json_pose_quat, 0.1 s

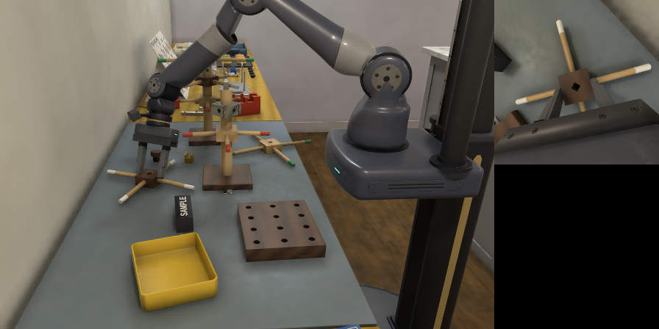R 639 -59 835, 18 38 -91, 91 -42 0, 53. Base. Camera 462 1009 1323, -7 -91 -40, -100 7 1
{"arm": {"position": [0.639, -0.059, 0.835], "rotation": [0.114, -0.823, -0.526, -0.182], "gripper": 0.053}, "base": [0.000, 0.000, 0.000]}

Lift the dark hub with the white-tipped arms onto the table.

{"arm": {"position": [0.638, -0.059, 0.829], "rotation": [0.113, -0.823, -0.526, -0.182], "gripper": 0.044}}
